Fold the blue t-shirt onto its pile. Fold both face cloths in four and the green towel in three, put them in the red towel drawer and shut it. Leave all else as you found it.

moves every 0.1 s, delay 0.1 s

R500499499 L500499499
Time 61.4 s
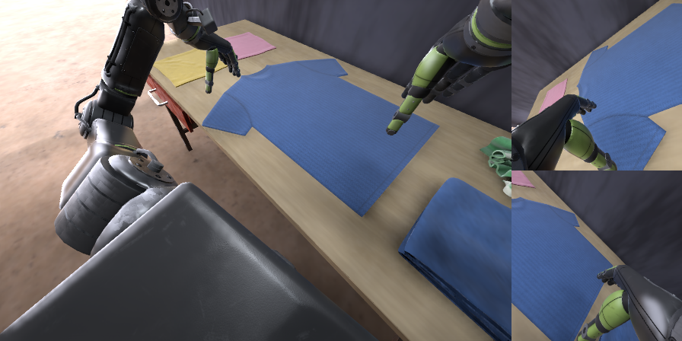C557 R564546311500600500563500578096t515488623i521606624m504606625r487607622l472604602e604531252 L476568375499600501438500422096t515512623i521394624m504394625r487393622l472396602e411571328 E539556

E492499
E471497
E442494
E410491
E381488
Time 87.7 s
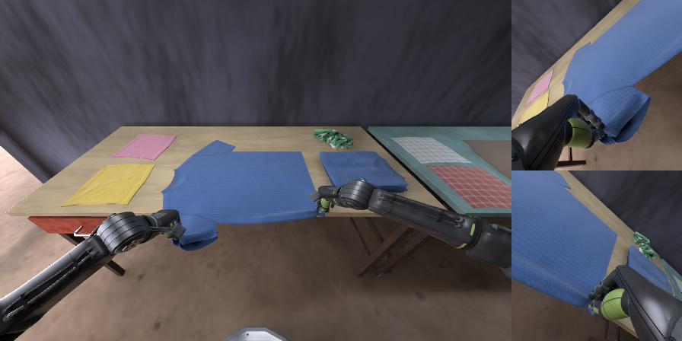C540 R563632351500600500499500600000t515538625i522551626m502551625r487547621l472549609e620574276 L435628323500600500501500400000t514459625i521449626m503452625r487453621l473451609e381600248 E500540

R500489502 L501476507
R500489502 L501476507
R500490502 L500477508
R500491503 L500479512
R500492504 L500481515
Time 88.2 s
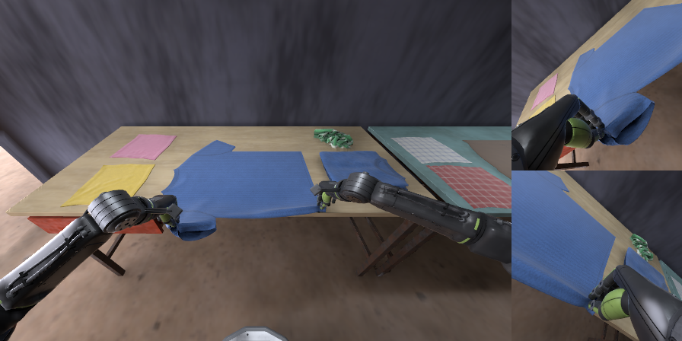C540 R563627353500600500499500600000t515538625i522551626m502551625r487547621l472549609e619572277 L435616328500600500501500400000t514459625i521449626m503452625r487453621l473451609e382598257 E500540

R500493505 L500483517
R500493506 L500484518
R500494506 L500484519
R500494506 L500484519
R500494506 L501486519
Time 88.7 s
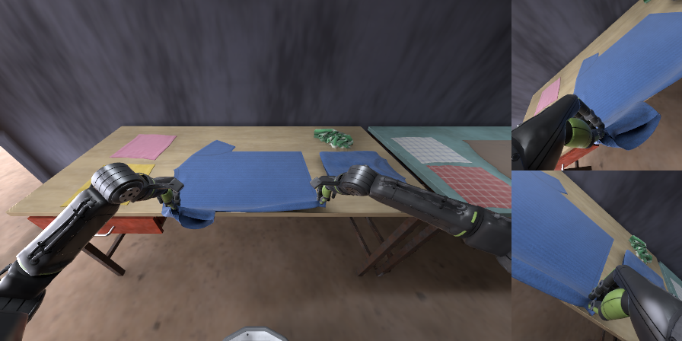C540 R563624357500600500498500600000t515538625i522551626m502551625r487547621l472549609e618572278 L435606340500600500501500400000t514459625i521449626m503452625r487453621l473451609e387597268 E500540

R500495506 L500489520
R500497506e497495506 L500492522
R500498507e497498505 L500494523
R500499507e496501505 L500496523
R500500507e496501505 L500496523
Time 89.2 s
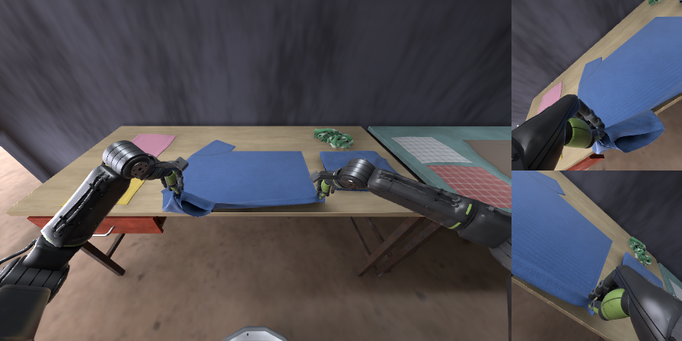C540 R563623360500600500499500600000t515538625i522551626m502551625r487547621l472549609e617571281 L435603351500600500501500400000t514459625i521449626m503452625r487453621l473451609e392595278 E500540

R500499507 L500496523
R500499507 L500496523
R499499507501500499500 L500498523
R500499508 L500498523
R500498507 L500499523
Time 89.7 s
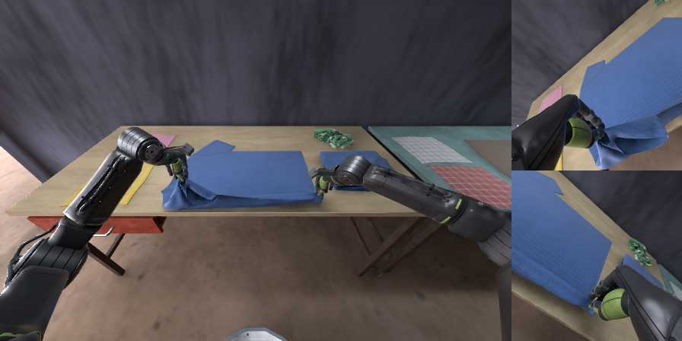C540 R563623365501600500499500600000t515538625i522551626m502551625r487547621l472549609e614571284 L435602365500600500501500400000t514459625i521449626m503452625r487453621l473451609e398592286 E500540

R500498507 L500500523
R500498507 L500501523
R500498507 L500501522501501500500
R500498506 L500500520
R500498505 L500500517
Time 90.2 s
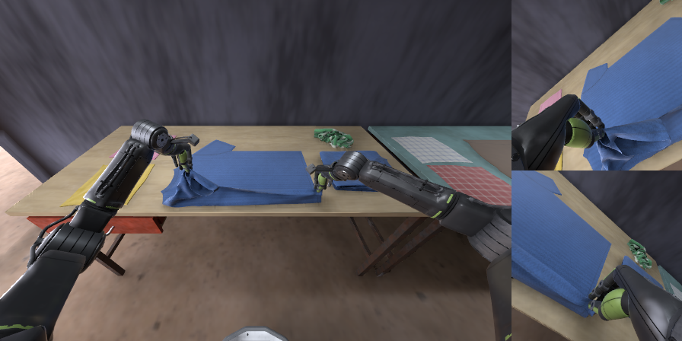C540 R563623369500600500499500600000t515538625i522551626m502551625r487547621l472549609e612571286 L435602378500600500500500400000t514459625i521449626m503452625r487453621l473451609e404589292 E500540

R499498504 L500500512
R500498502 L500500508
R500498500
L500498500
hold
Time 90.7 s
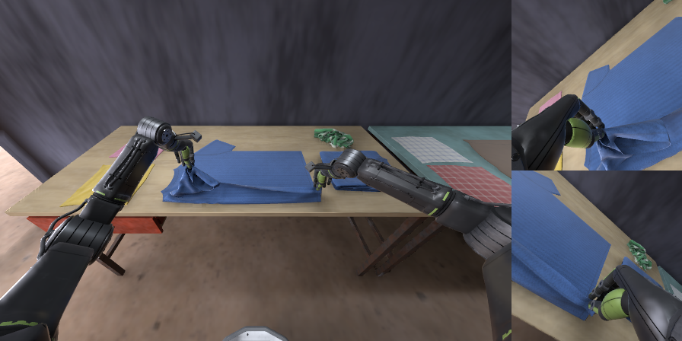C540 R563623371500600500499500600000t515538625i522551626m502551625r487547621l472549609e611571287 L434603382500600500500500400000t514459625i521449626m503452625r487453621l473451609e407588294 E500540

hold
hold
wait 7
R500499500 L500501501
R500500502 L500503505
R500501503 L500506508
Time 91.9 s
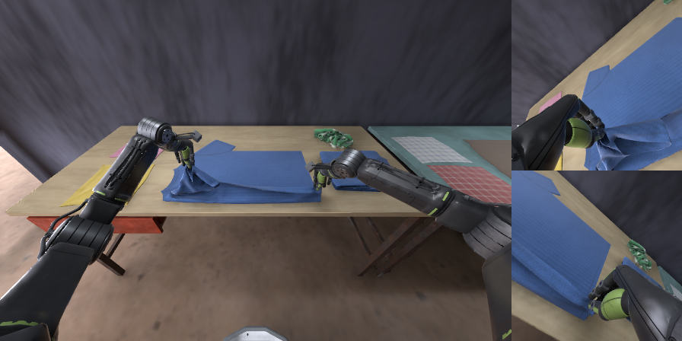C540 R563623371501600500499500600000t515538625i522551626m502551625r487547621l472549609e611571287 L435603383500600500500500400000t514459625i521449626m503452625r487453621l473451609e408588295 E500540

R500502503500501501500 L500508511
R500502504 L500510514
R499502505 L500511515
R499502505 L500512516500499500500
R500503505 L501513516
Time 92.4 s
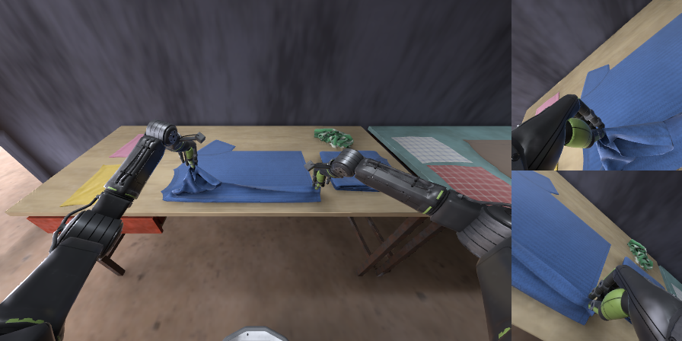C540 R563625374500600500500500600000t515538625i522551626m502551625r487547621l472549609e609572288 L435610391500600500501500400000t514459625i521449626m503452625r487453621l473451609e413587298 E500540

R500504505 L501514515
R500504505 L500514514
R500505504 L500515513
R500506504 L500516512
R499506504 L500516512
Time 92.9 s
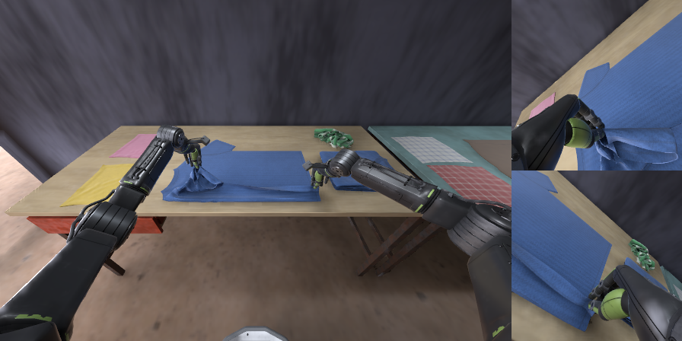C540 R563628377500600500500500600000t515538625i522551626m502551625r487547621l472549609e607574290 L435618399501600500501500400000t514459625i521449626m503452625r487453621l473451609e420585302 E500540

R500506504 L500517511500500501500
R500507503 L500518510
R500507503 L500518509
R499506503 L500516506
R499506502 L500513504501500500500
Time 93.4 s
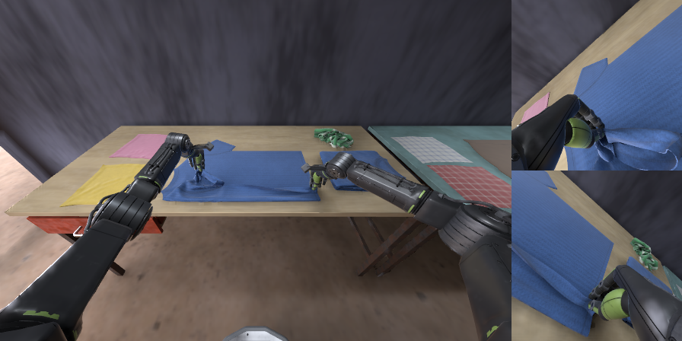C540 R563632380500600500500500600000t515538625i522551626m502551625r487547621l472549609e605576291 L434629406500600499501499400000t514459625i521449626m503452625r487453621l473451609e429581306 E500540

R500504501 L500510502
R500502500 L500507500
R500501499 L500502499
hold
L500499498
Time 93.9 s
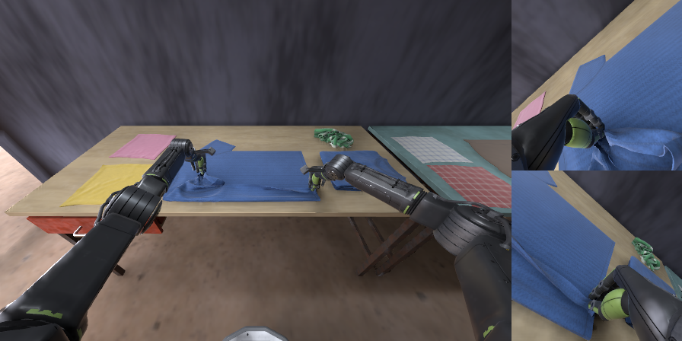C540 R563634380500600500499500600000t515538625i522551626m502551625r487547621l472549609e604576291 L434632407500600500501500400000t514459625i521449626m503452625r487453621l473451609e432579307 E500540

hold
hold
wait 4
Rt503530486i498483493m502495497r500504501l499504501 Lt504472486i498516493m502504497r500496501l499497501
Rt501510495i499500498m501506499r500511501l499510501 Lt502494496i500499499m500490500r499486502l498490501
Rt500489500i500515500m501516501r499520500l499521501 Lt500515500i499483500m500483501r500477500l499478501
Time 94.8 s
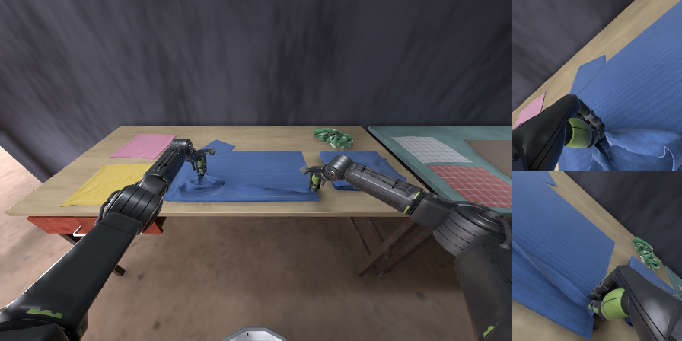C540 R563634380500600500500500600000t514538625i520552626m503552625r487549622l471551610e604576291 L434632408500600500501500400000t515459624i523449626m504450625r487451622l472449610e433578307 E500540

Rt501484500i502517500m501512500r500522501l501521500 Lt500522501i499479500m500479501r500482500l500480500
Rt500481500i501517499m501514500r500513499l502513499 Lt500523501i498482499m501484500r501491499l501488499
Rt500491500i500509499m501507500r501506499l502506499 Lt500511500i499491499r500494499l501493499
Rt500498500i500503500 Lt500503500m500497500
Lt500499500
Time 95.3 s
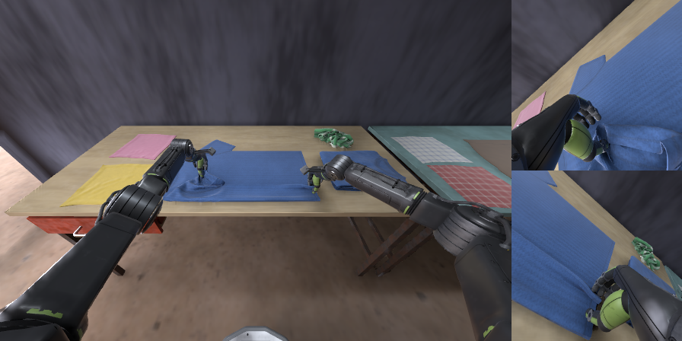C540 R563634380500600500500500600035t515522624i521572625m504571625r488571621l473573610e604576291 L434632408500600500501500400039t515481624i521427625m504427625r487428621l472426610e433579307 E500540

hold
Li500501500
hold
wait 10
B504500500
B514500500
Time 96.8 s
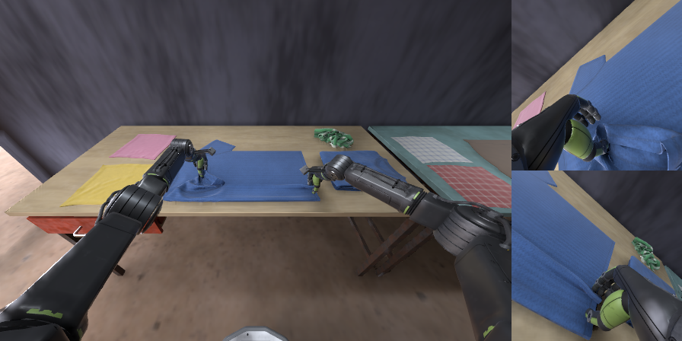C540 R563634380500600500500500600034t515523624i521571626m504571625r488572621l473574609e604576292 L434632408500600500501500400037t515479624i521427625m504427625r487427621l472425610e433579308 E500540

B526500501
R499502503499500500500 B536500501
B543501501
B544501501
B540500501
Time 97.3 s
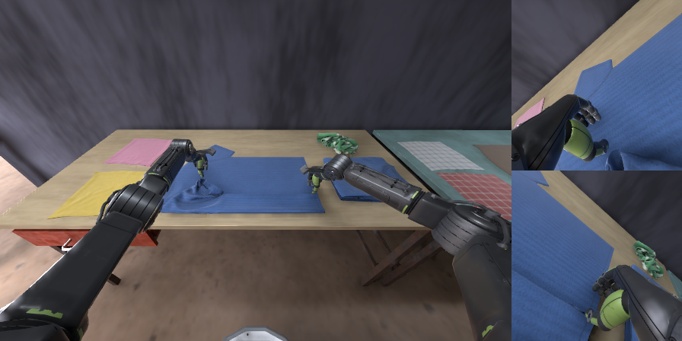C540 R563635380500600499500501600034t515523624i521571626m504571625r488572621l473574609e603576291 L435633407500600500501500400037t515479624i521427625m504427625r487427621l472425610e433578307 E500540

B533500501
B523500501
B510500501
hold
hold
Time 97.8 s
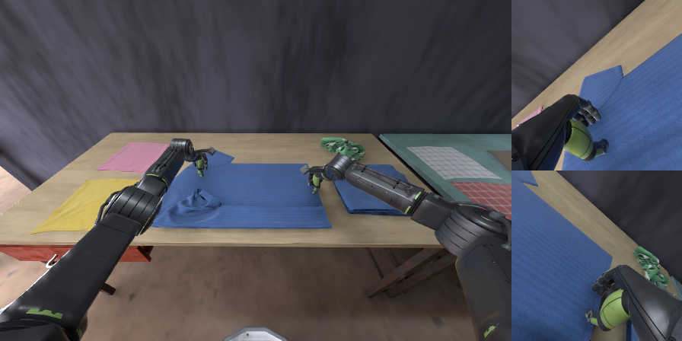C540 R563634379500600500500500600034t515523624i521571626m504571625r488572621l473574609e605576290 L434633407500600500501500400037t515479624i521427625m504427625r487427621l472425610e432579306 E500540

hold
hold
hold
hold
hold
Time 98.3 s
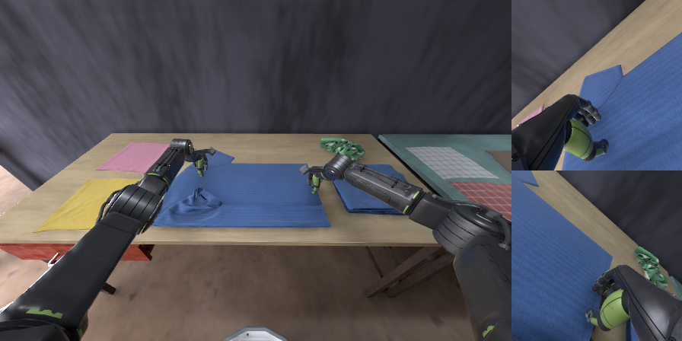C540 R563635380500600500500500600034t515523624i521571626m504571625r488572621l473574609e604576291 L435632408500600500501500400037t515479624i521427625m504427625r487427621l472425610e433578307 E500540

R500497498
hold
R500499499
L500496495500502500500
R499499499 L500491490500504500500
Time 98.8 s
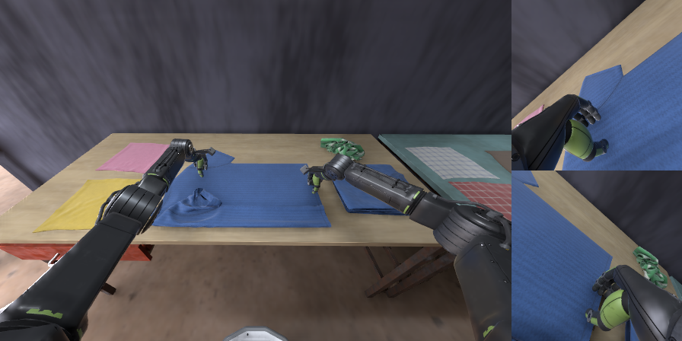C540 R563634380500600500500500600034t515523624i521571626m504571625r488572621l473574609e604576291 L435631407500600500499500400037t515479624i521427625m504427625r487427621l472425610e431580307 E500540

L499487485500507499500
L500484480500509499500
L501482476500512499500
L501482473500514500500
L501484472500516500500
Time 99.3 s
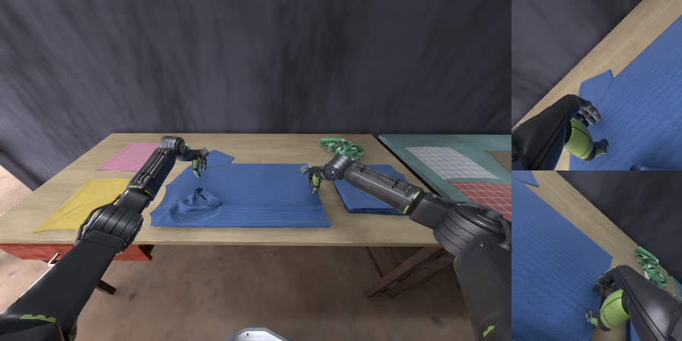C540 R563634380500600500500500600034t515523624i521571626m504571625r488572621l473574609e604576292 L436623395499600500478500402037t515479624i521427625m504427625r487427621l472425610e418589299 E500540

L502487471500517499500
L502490472500517499500
L503493472499517499500
L503496473499517499500
L503497473500517499500
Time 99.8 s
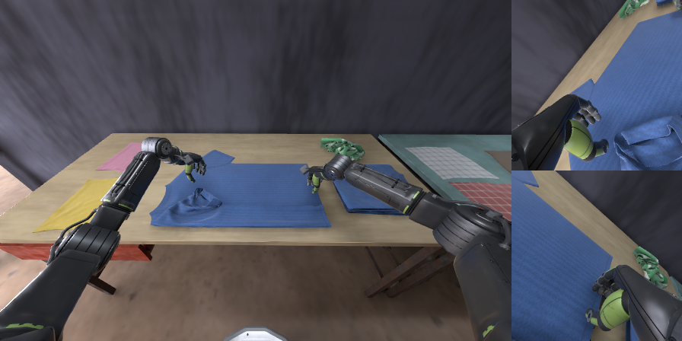C540 R563634380500600500500500600034t515523624i521571626m504571625r488572621l473574609e604576292 L437620381500600500451500413037t515479624i521427625m504427625r487427621l472425610e407594291 E500540

L503499473500517499500
L503499473500517499500
R500499499 L503498473500517500500
L503499473499518500500
L504501473499517499500
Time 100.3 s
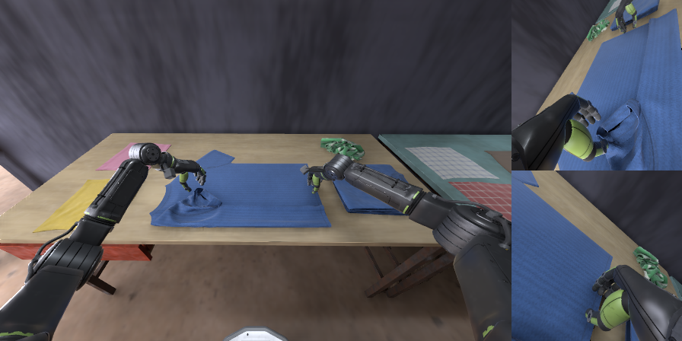C540 R563634380500600500500500600034t515523624i521571626m504571625r488572621l473574609e604576292 L440620365500600500423500436037t515479624i521427625m504427625r487427621l472425610e401597284 E500540

L504503472500517499500
L503505471500516500500
L502507471500514500500
L503509473499512500500
L502510476499510500500
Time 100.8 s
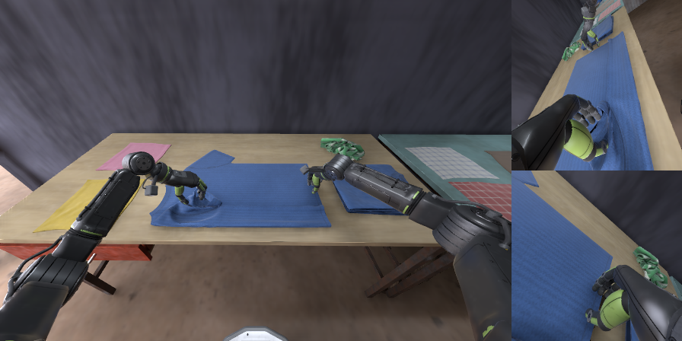C540 R563634380500600500500500600034t515523624i521571626m504571625r488572621l473574609e604576292 L441624352500600500409500457037t515479624i521427625m504427625r487427621l472425610e396600277 E500540

L502509480500508499500
L501507486500505499500
L501503492500503500500
hold
hold
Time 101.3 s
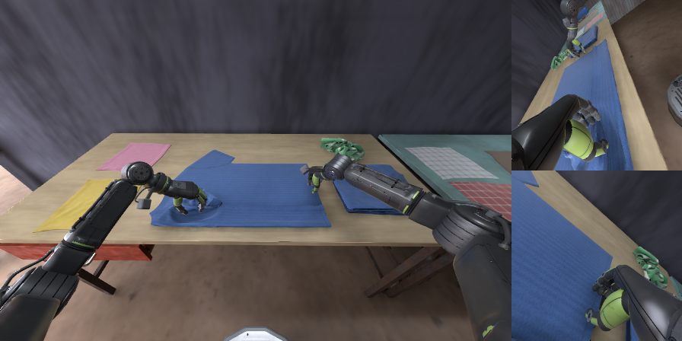C540 R563634380500600500500500600034t515523624i521571626m504571625r488572621l473574609e604577292 L442627345500600500406500466037t515479624i521427625m504427625r487427621l472425610e394601273 E500540

L500499499
hold
L500501498
L500504497
L500507495
L500510494500499500500
L500511494e497502494
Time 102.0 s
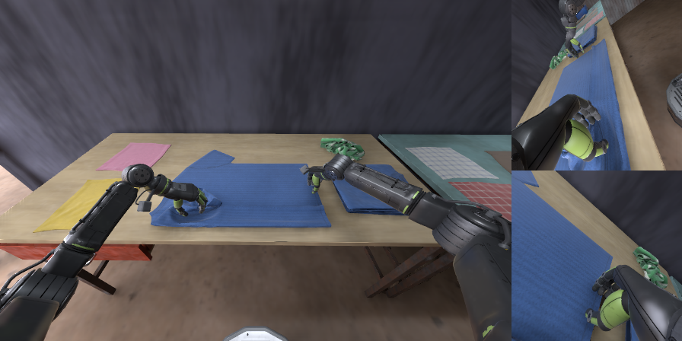C540 R563634380500600500500500600034t515523624i521571626m504571625r488572621l473574609e604576292 L442631344500600500406500465037t515479624i521427625m504427625r487427621l472425610e394603271 E500540

L500511494
L500510495
L500508497
L500504499
hold
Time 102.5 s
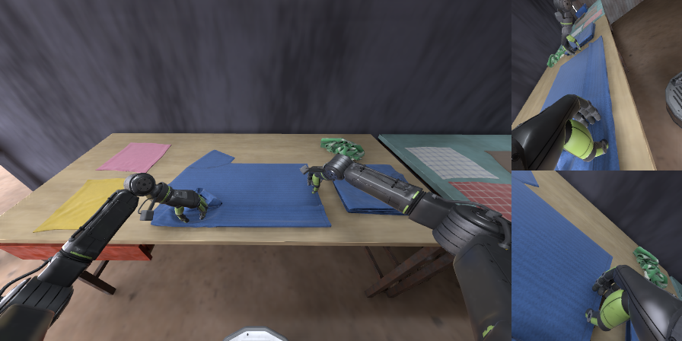C540 R563634380500600500500500600034t515523624i521571626m504571625r488572621l473574609e604576292 L442636342500600500406500465037t515479624i521427625m504427625r487427621l472425610e393604269 E500540

hold
hold
B503500500
B507500500
B507500500
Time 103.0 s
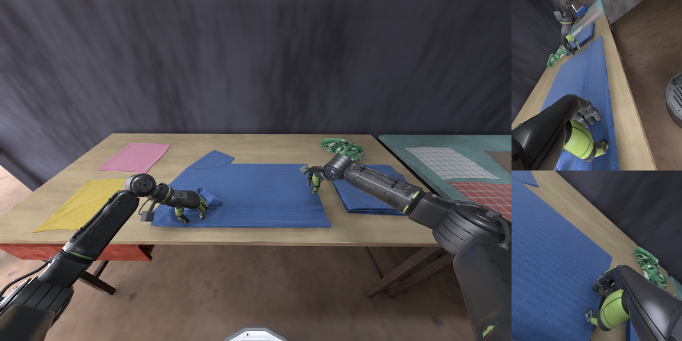C540 R563634381500600500500500600034t515523624i521571626m504571625r488572621l473574609e604577293 L442636343500600500406500465037t515479624i521427625m504427625r487427621l472425610e393604269 E500540

L500500501
B501500500
B501500500
B502500500
B503500500
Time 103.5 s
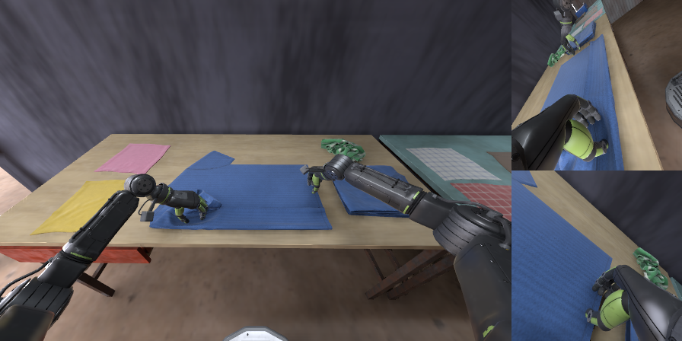C540 R563634381500600500500500600034t515523624i521571626m504571625r488572621l473574609e604576292 L442636342500600500406500465037t515479624i521427625m504427625r487427621l472425610e393604269 E500540

B504500500
B505500500
B506500500
B506500500
B506500500
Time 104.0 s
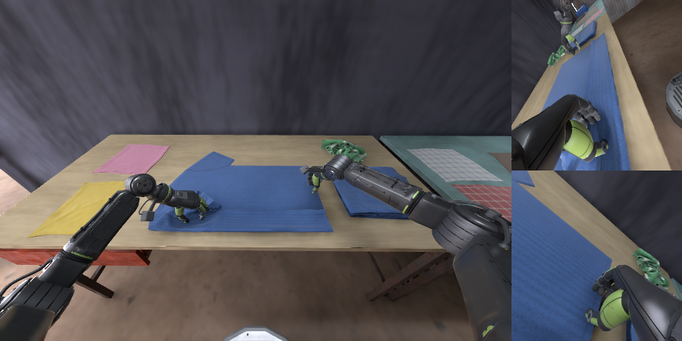C540 R563634380500600500500500600034t515523624i521571626m504571625r488572621l473574609e604576292 L442636342500600500406500465037t515479624i521427625m504427625r487427621l472425610e393604268 E500540

B507500500
B508500500
B509500500
B509500500
B509500499
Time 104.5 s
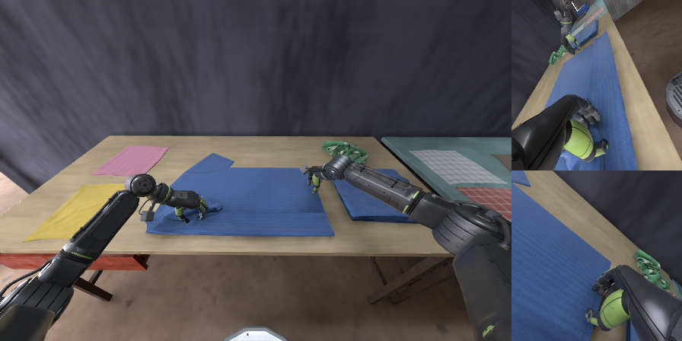C540 R563634380500600500500500600034t515523624i521571626m504571625r488572621l473574609e604576292 L442636342500600500406500465037t515479624i521427625m504427625r487427621l472425610e393604269 E500540

B510500499
B510500500
B510500500
B510500500
B511500500
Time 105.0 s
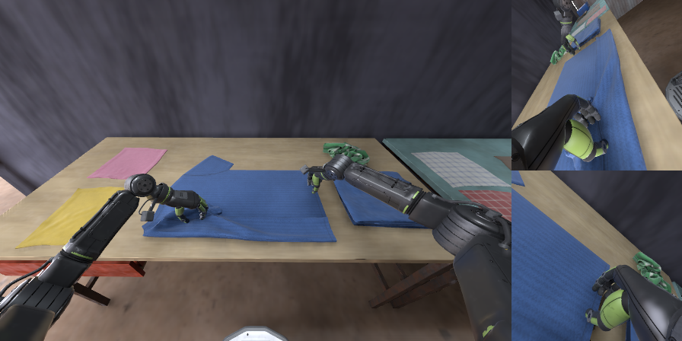C540 R563634380500600500500500600034t515523624i521571626m504571625r488572621l473574609e604576291 L442636342500600500406500465037t515479624i521427625m504427625r487427621l472425610e393604268 E500540

B511500500
B511500500
B511500500
B511500500
B510500500
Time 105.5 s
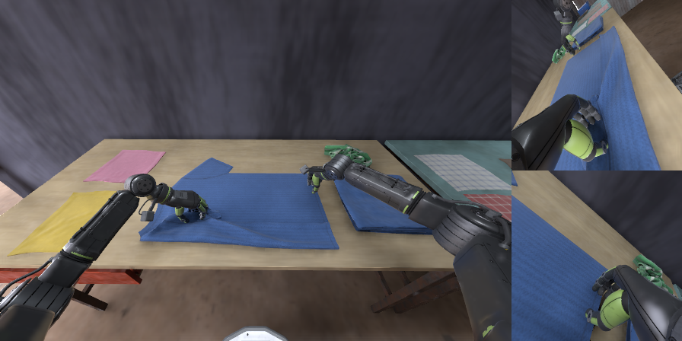C540 R563634380500600500500500600034t515523624i521571626m504571625r488572621l473574609e604576292 L442636342500600500406500465037t515479624i521427625m504427625r487427621l472425610e393604269 E500540

B510500500
B510500500
B510500500
B509500500
B508500499
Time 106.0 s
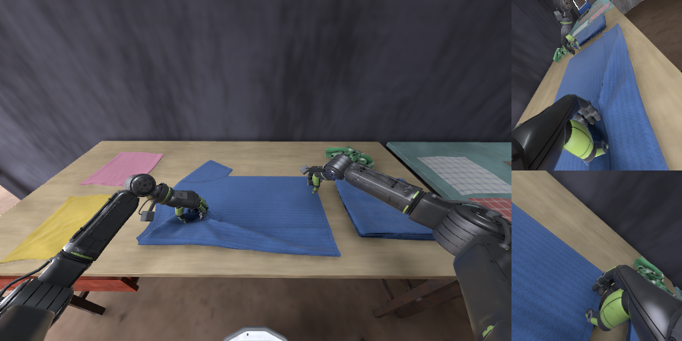C540 R563634380500600500500500600034t515523624i521571626m504571625r488572621l473574609e604576292 L442636342500600500406500465037t515479624i521427625m504427625r487427621l472425610e393604268 E500540

B508500499
B508500500
B507500500
B506500500
Lm500501499 B506500500
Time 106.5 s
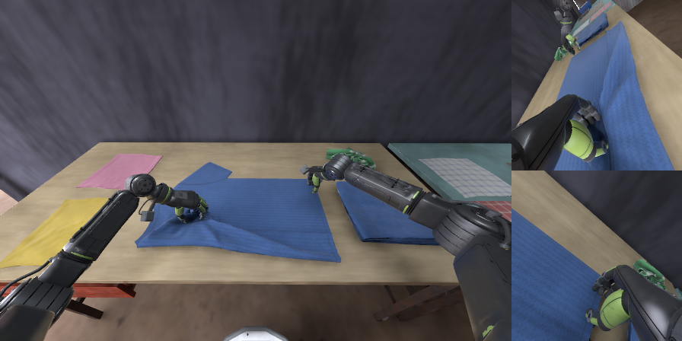C540 R563634380500600500500500600034t515523624i521571626m504571625r488572621l473574609e604576292 L442636342500600500406500465037t515479624i521427625m504427625r487427621l472425610e393604268 E500540

B505500500
B504500500
B504500500
Lm500500501
Lm500499501 B502500500
